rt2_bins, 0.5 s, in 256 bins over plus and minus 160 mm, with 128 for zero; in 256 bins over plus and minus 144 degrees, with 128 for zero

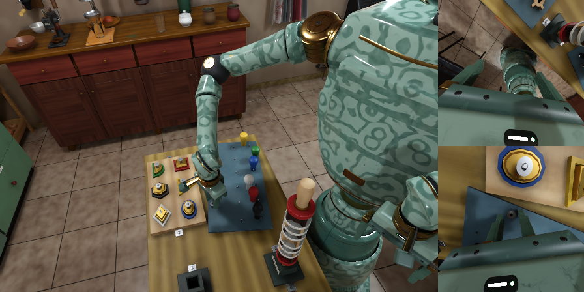R 416 -299 38, -1 0 -100, -2 -100 0, 31. L 282 157 220, 4 0 -100, 0 -100 0, 110. Base. Camera 687 140 810, -42 -58 -70, -78 63 -6

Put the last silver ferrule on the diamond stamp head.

0 128 127 119 128 128 128 183 128 128 128 128 128 128 0 128 128 128
